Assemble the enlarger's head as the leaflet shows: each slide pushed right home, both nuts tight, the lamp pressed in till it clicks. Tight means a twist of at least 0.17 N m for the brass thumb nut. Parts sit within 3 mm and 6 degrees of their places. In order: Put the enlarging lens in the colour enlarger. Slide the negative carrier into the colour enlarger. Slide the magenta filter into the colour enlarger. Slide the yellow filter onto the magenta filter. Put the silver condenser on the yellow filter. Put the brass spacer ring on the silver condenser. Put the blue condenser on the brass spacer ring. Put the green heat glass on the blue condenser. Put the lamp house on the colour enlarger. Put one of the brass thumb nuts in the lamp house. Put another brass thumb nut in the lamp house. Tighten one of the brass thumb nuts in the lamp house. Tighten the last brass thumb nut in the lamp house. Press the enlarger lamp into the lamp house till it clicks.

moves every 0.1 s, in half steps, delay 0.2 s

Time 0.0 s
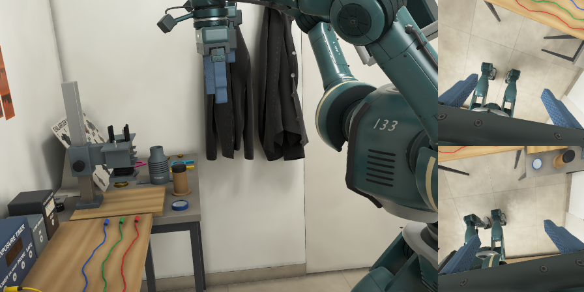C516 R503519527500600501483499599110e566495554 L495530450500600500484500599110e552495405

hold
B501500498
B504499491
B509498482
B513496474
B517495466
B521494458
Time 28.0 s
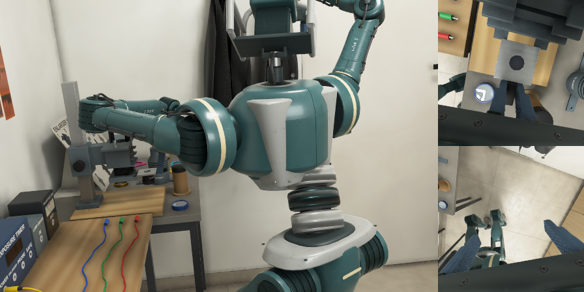C516 R560519620501600500583499556110e611496575 L441610582477597498493500600016e414547520

hold
hold
L496500499
L491502499
L489506498
L491506499
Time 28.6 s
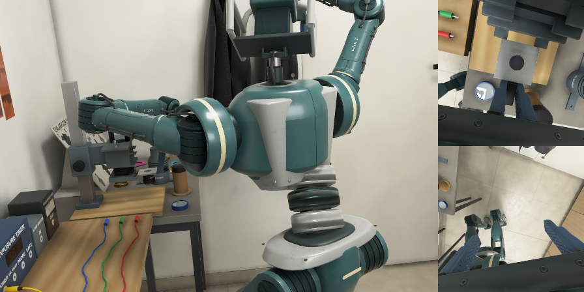C516 R560519620501600500583499556110e611496575 L441610582477597498493500600015e414548519

L488504499
L487504498
L485502497
L484500499
L481500500
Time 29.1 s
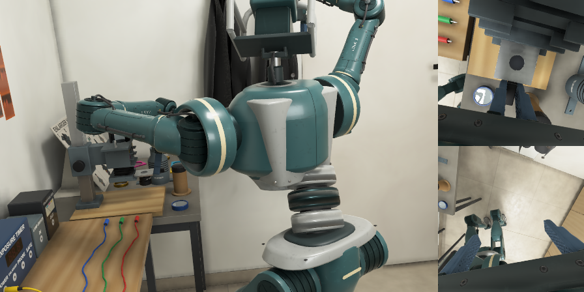C516 R560519620501600500583499556110e611496575 L437611581477597498493500600016e413548518

L479500498
L478500497
L482500498
L488500499
hold
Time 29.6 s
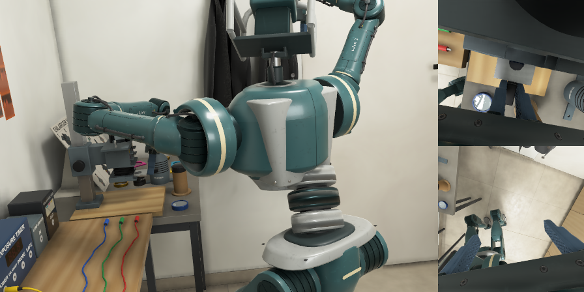C516 R560519620501600500583499556110e611496575 L432611581477597498493500600015e412548515

L500502500
hold
hold
hold
L500500500499500497511
hold
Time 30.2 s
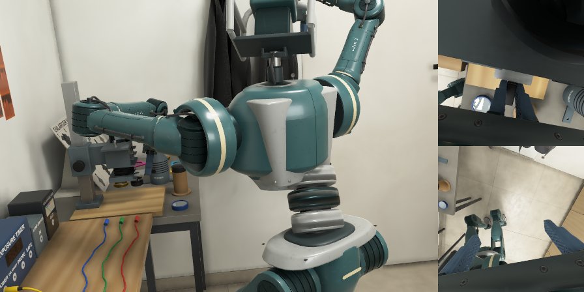C516 R560519620501600500583499556110e611496575 L431611581477597498493500600015e412548515

L500500500500500500500
hold
L503500499499500504500
L506500502501500510500
L509498501500500519500
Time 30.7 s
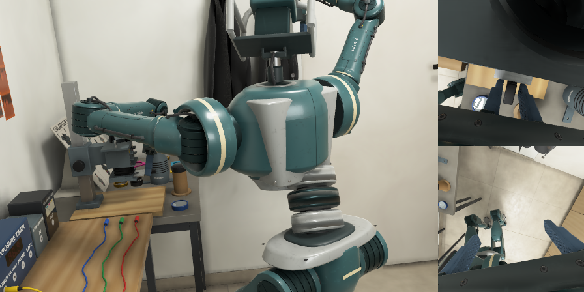C516 R560519620501600500583499556110e611496575 L432611581476597498493500600026e412548515

L513496502497500529500e523480537
L513496502497500529500e527478539
L512498501499500523500
L506498499500500514500
hold
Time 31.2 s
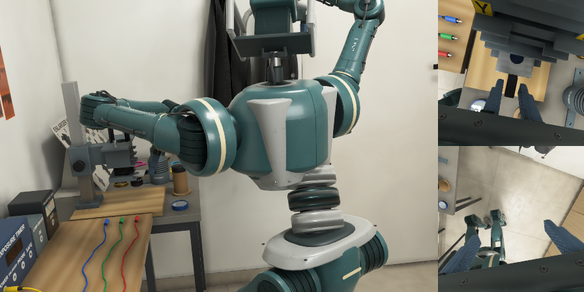C516 R560519621501600500583499556110e611496575 L434610581457590497493500600026e417544523

L500500500499500502500
L500502500497500501481
hold
hold
hold
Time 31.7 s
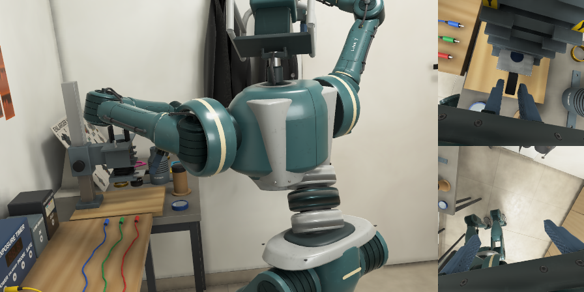C516 R560519620501600500583499556110e611496575 L435610581452588496493501600016e418544525

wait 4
L503502499
hold
hold
hold
L491500499
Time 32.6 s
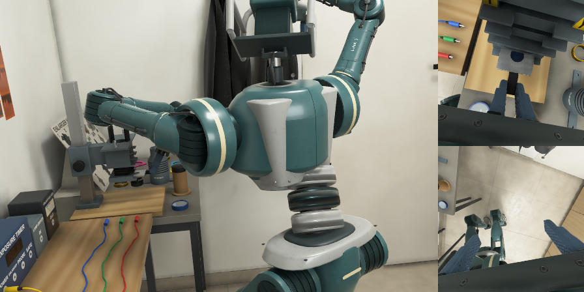C516 R560519620501600500583499556110e611496575 L435610581452588496493501600015e418544525

L479500498
L469500499
L469500499
L472500498
L478500497
L482500498
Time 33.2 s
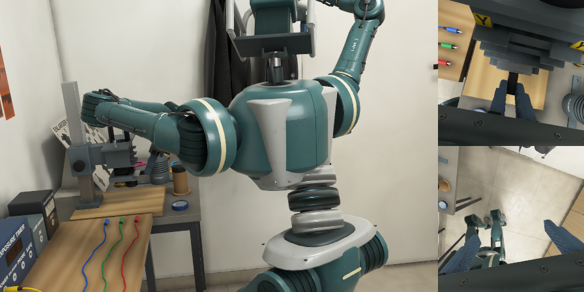C516 R560519620501600500583500556110e611496575 L428610581452588496493501600015e416544521

L486500500
hold
hold
hold
L497500501500500500517
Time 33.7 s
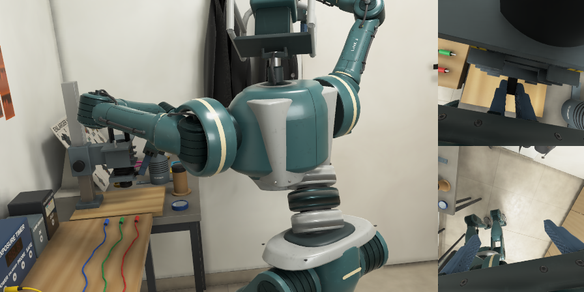C516 R560519620501600500583500556110e611496575 L426610580453588496493501600015e415544520

hold
hold
L500500500
hold
hold
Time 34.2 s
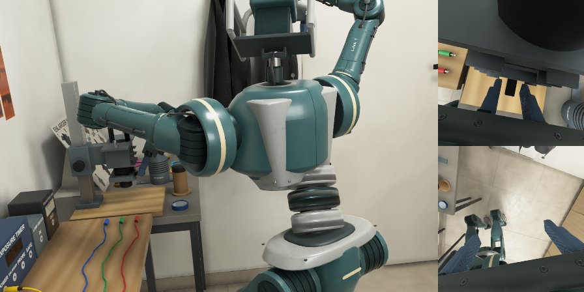C516 R560519620501600500583499556110e611496575 L425610580453588496493501600032e415544519

L512488501
L522476500
L535466494501496498500
L541460482501492496504
L538460450501482491500
L527464419502472489506
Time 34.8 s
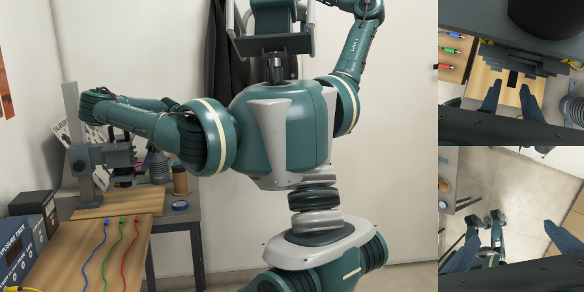C516 R560519620501600500583499556110e611496575 L431604579454589496491500600032e416541520

L507474402503468488500
L489482397502468487500
L479488397502466487500
L476488398503466488500
L480486400504466491500e482508390
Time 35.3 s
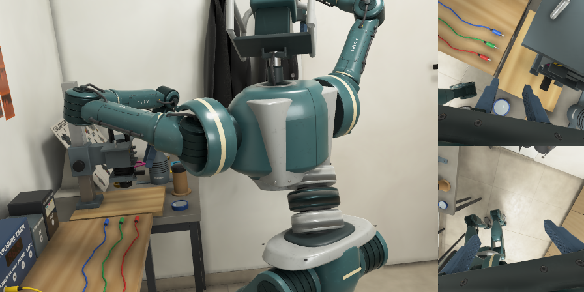C516 R560519620501600500583500556110e611496575 L434597556466593488466500594042e408540499

L485486406504468491500e492508396
L491486430503474492500
L496490455501482496500
L500496478499490497500
L500498493
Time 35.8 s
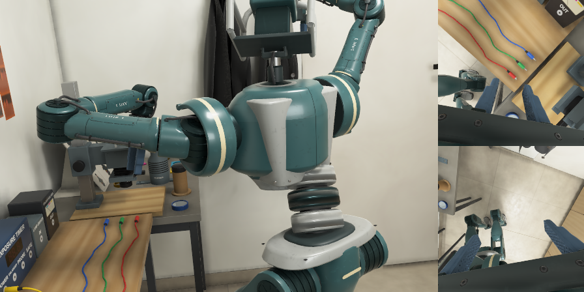C516 R560519620501600500583499556110e611495575 L430593532479596484440500580042e405543475

hold
hold
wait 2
B500498499
B501495498
L502500501 B504490496
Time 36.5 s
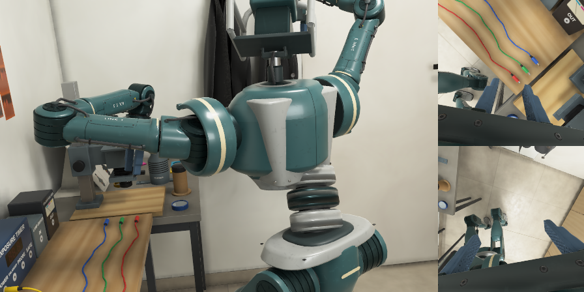C516 R560519621501600500583499556110e611495575 L431593531479596483439501579042e406543475

B506485495
B508480493
B509476492
B510472490
B512469489
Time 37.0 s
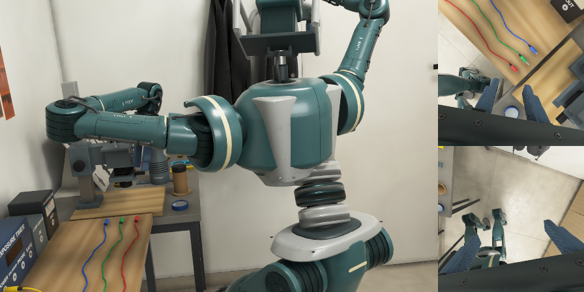C516 R570519629501600500584499554110e618495581 L438593543479596484441501581042e411543486

B513467489
B513465488
B513464488
B513464488
B513465488
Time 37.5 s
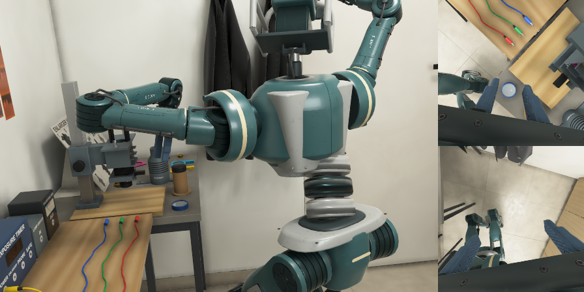C516 R586519642501600500586499551110e634495593 L451593562478596485445501583042e422543508

B513466488
B512468489
B511471490
B510474491
B508478492
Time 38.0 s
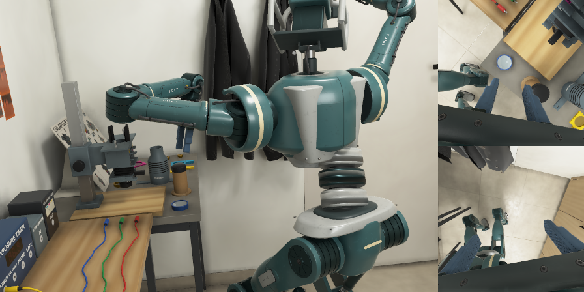C516 R604519656500600500588500547110e649495605 L465593582477596486448501586042e434543528

B507483494
B505488496
B503493497
B502496498
B507495496
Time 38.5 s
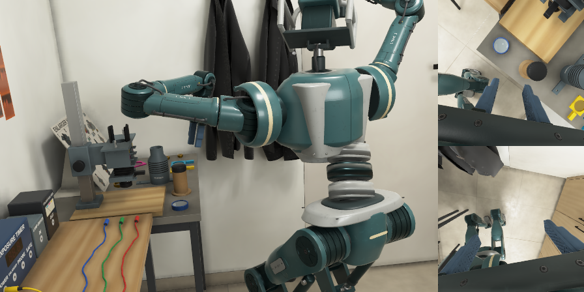C516 R612519662500600500589500545110e657495610 L472593591477596486450501587042e440543538

B518488491
B530480485
B539473480
B545470477
B547468476
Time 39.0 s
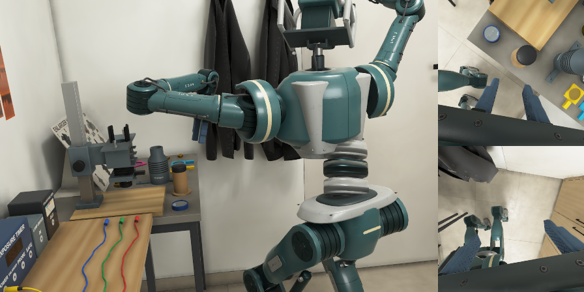C516 R619519674501600500591499541110e661495620 L476593609477596487454501589042e441543558

B545470477
B539473480
B530479484
B520486489
B509495495
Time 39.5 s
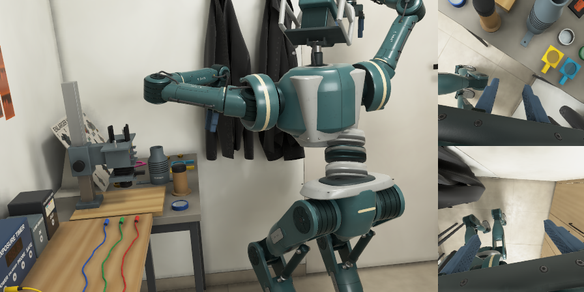C516 R634519699500600500594500533110e671495640 L486593646476596489462501592042e447543596

hold
hold
hold
hold
hold
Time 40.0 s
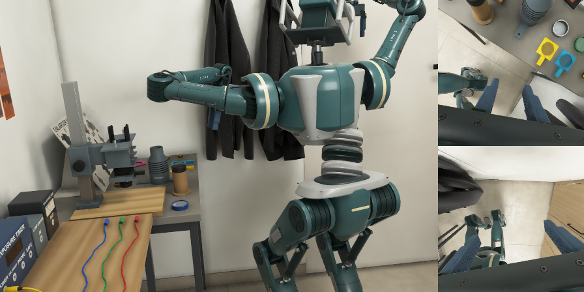C516 R635519700501600500595499533110e672495642 L486593648476596489462501593042e447543600

hold
L484506502502496497500
L468512505502490494500
L442522507505482489500
L422530513509476487500
L409532514510474485500
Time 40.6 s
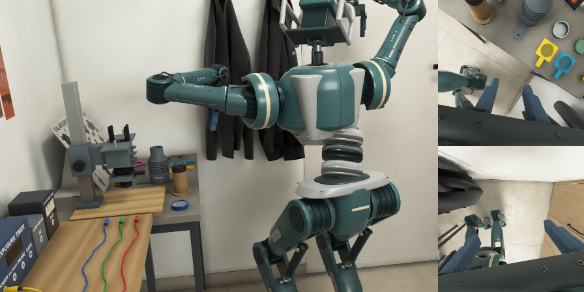C516 R635519700501600500595499533110e672495642 L481594649479597489457501590042e446547594

L407530518509472487500
L407530518510470488500
L407530520511468491500
L406530522511466491500
L405532524510466492500
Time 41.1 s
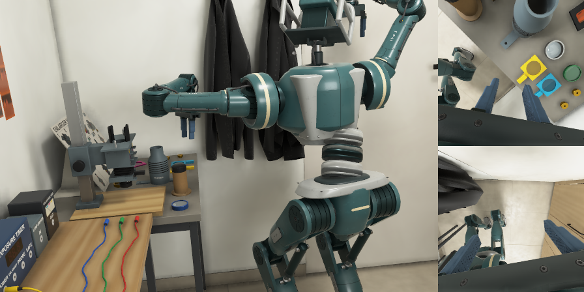C516 R635519700501600500595500533110e672495642 L453604653496600495432501573042e445554582

L407532525511466495500
L407532528511466495500e500500514
L407534528511466495500e500496526
L409536529509466497500
L411538530508464498500
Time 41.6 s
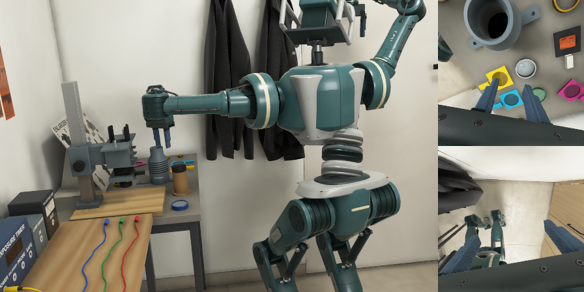C516 R635519700501600500595499533110e672496642 L427613660504600504412501548042e445555585

L411540533508464498500
L413542534507466500500
L419542533507468500500
L440532525506474502500
L463522519503482502500
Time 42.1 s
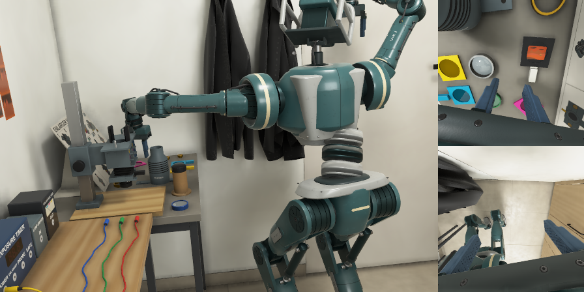C516 R635519700501600500595499533110e672496642 L403625667503599512401501517042e446558601

L482510512
L496502507502498501500
L501498503
hold
hold
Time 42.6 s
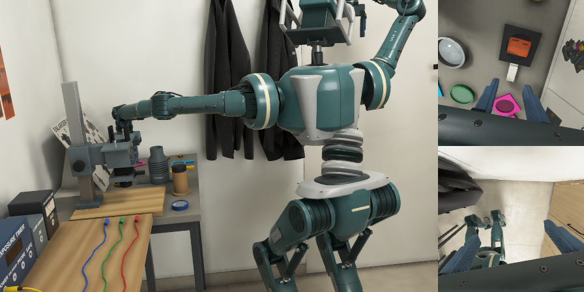C516 R635519700501600500595499533110e672496642 L398628669501599514400500508042e447561607

hold
hold
L497500501
hold
hold
hold
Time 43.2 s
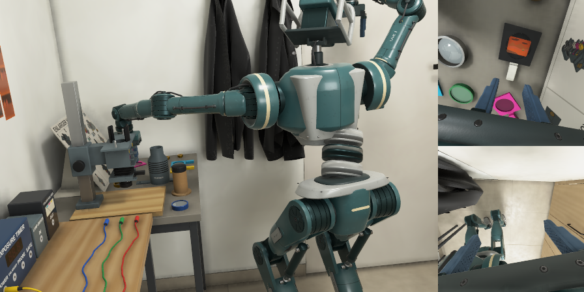C516 R635519700501600500595499533110e672496642 L397627669501599514400500508042e448561608

L501512498
L501526496
L501532496503500499500
L499532497
L499530497
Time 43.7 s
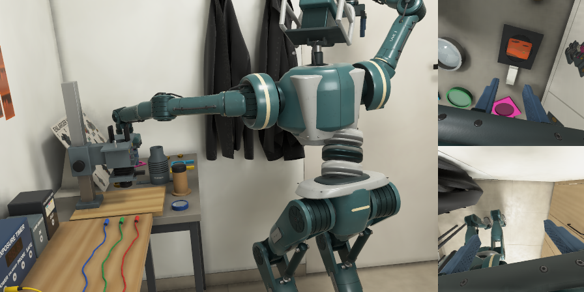C516 R635519700501600500595499533110e672496642 L398633669501599515400500508042e447563607

L500522500
L500512500
hold
hold
L500500500500500500466
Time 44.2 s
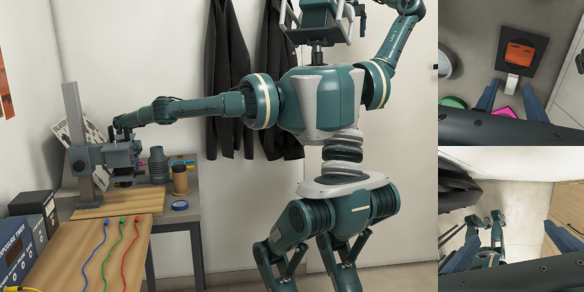C516 R635519700501600500595499533110e672496642 L398637669501599515400500508042e448565608

hold
hold
hold
hold
hold
hold
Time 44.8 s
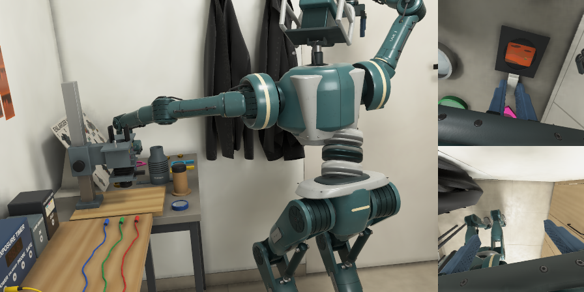C516 R635519700501600500595499533110e672496642 L398637669501599515400500508015e448565608

hold
L500484500
L501462498500502500500
L506432494503510499500
L515412491506518499500
L527402482506524499500
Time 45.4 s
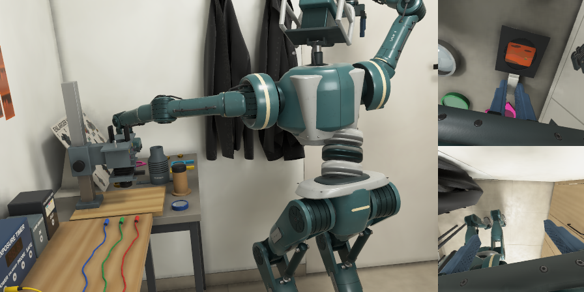C516 R635519700501600500595499533110e672496642 L398631668502599515401500510015e447561604

L538402475506530499500
L549408465505532496500
L558418456505532496500
L563428448504532498500
L567438441502534497500
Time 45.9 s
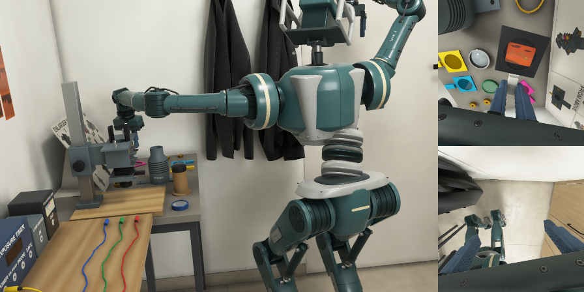C516 R635519700501600500595499533110e672496642 L409603660508598521407499538015e445554585

L572450435501534496500
L575458430499534497500
L575466423499534497500
L571476418499534497500
L567484413498536499500
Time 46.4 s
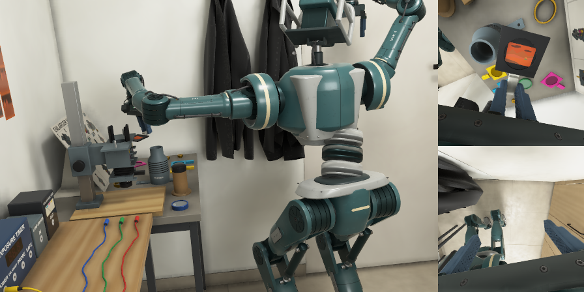C516 R635519700501600500595499533110e672496642 L429590642515597519424499565015e448558565

L565490409497536501500e530538436
L560498405497534501500e534538438
L552504403497534501500e543522428
L542508396496536502500e552502422
L534512393496536502500e563494415
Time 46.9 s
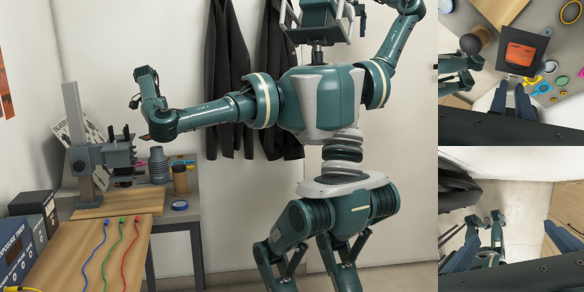C516 R635519700501600500595499533110e672495642 L446588616518598512449499586015e457566545

L523516393495536504500e573482414
L511518392497536505500e582470420
L498520394497534505500e586458428
L490520400496530507500e585450441
L486516424498524506500e567454460
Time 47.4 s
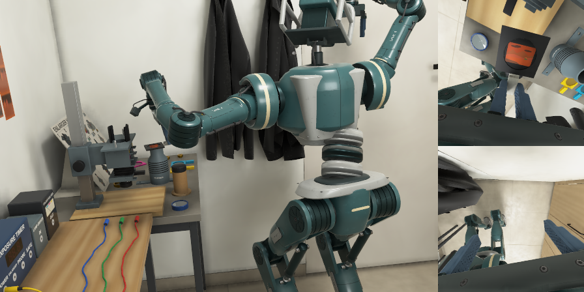C516 R635519700501600500595499533110e672496642 L451592590517598505477499597015e478560523

L489510452499516504500e543464478
L494504477499508502500
L497502493
hold
hold
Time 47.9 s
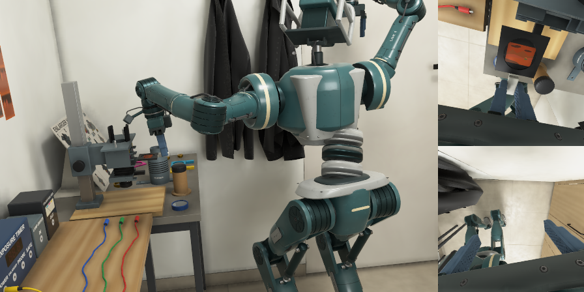C516 R635519700501600500595499533110e672495642 L449595575514599501493500600015e488553517

L496502514
L492506526
L489510531
L487508530
L485506519
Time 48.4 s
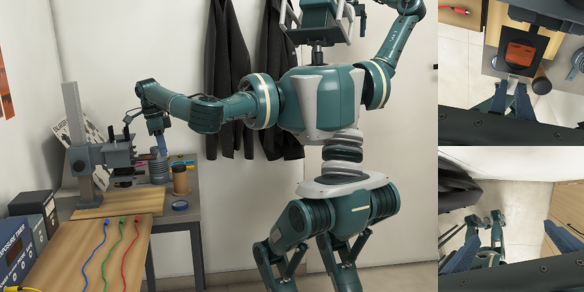C516 R635519700501600500595499533110e672496642 L447596579514599501493500600015e484553520

L485504505
L488506499
L491508499
L488506499499500502500
L486502500
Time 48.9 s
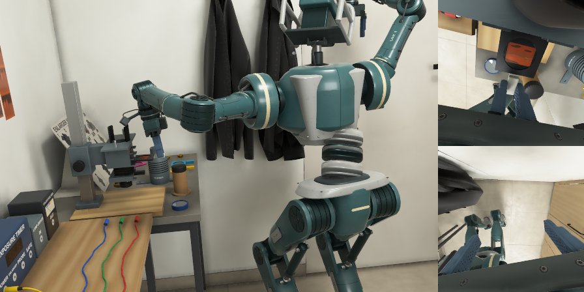C516 R635519700501600500595499533110e672496642 L444598582514599501493500600015e481552522

L484500499
L482498498
L484498499501500503500
L486498500500500507500
L488496499498500521500
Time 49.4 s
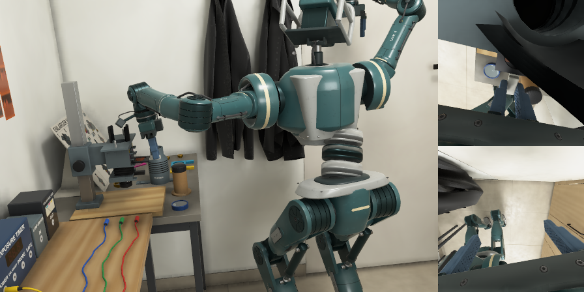C516 R635519700501600500595499533110e672496642 L439598581513599501493500600015e479552523

L493496500498500532500e527504482
L497496501499500538500
L498496499499500538500
L498496499496500538500
L498498499496500538500e534506482
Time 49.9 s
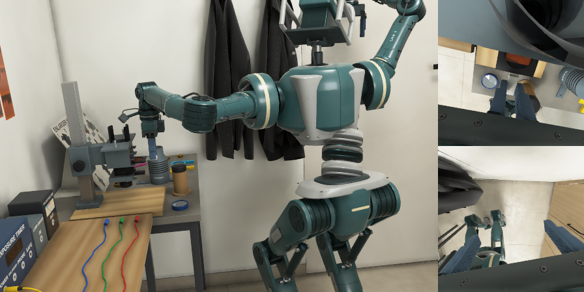C516 R635519700501600500595499533110e672495642 L438598581490600499493500600015e485552519

L497498501497500537500
L494496501498500535500
L484496499499500523500
L471496497499500512500
L461498498e484506506
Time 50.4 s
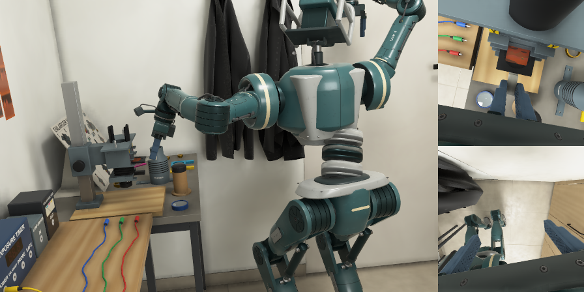C516 R635519700501600500595499533110e672496642 L436598581458591497493500600015e492553516

L461498498499500504500
L468498498
L475498498
L477500499
L481500500
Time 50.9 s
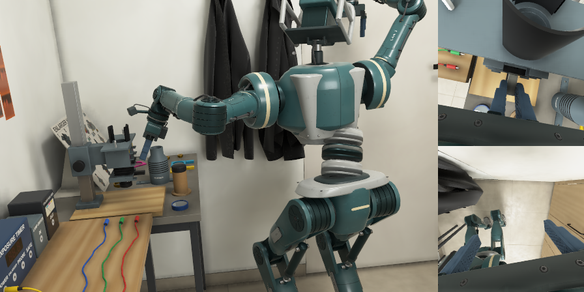C516 R635519700501600500595499533110e672495642 L427598580457590497493500600015e488553517

L488500499
L488500499
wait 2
L491500499
L493500500501500503517
hold
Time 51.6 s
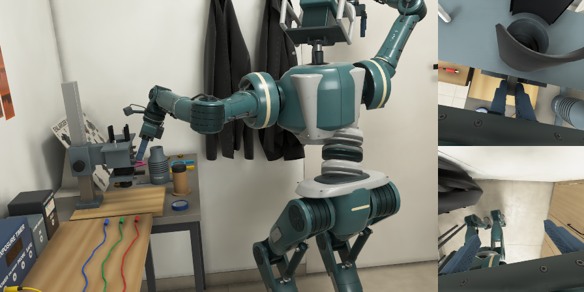C516 R635519700500600500595500533110e672495642 L426598580457590497493501600015e487553518

hold
hold
hold
hold
R500506486504500501500e521516494 L511488502
R499516468509500504500e545530482 L523476505
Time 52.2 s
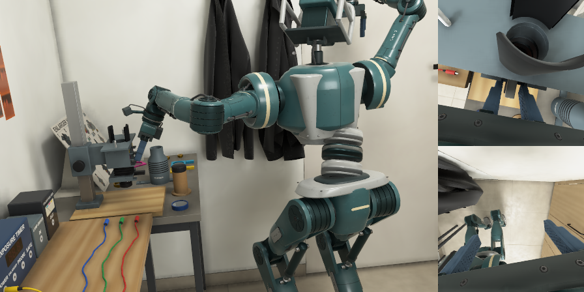C516 R635519700501600500595499533110e672495642 L425598580456590496493500600028e487553518

R506524444519500508500e565542456 L537458513500496500500
R509534425524500511500 L545446523501490498500
R501536412528498512500 L529458536500480493500
R497536410528498512500 L516462552501470488504
R500538413527500510500 L508462560503466488500e420466562
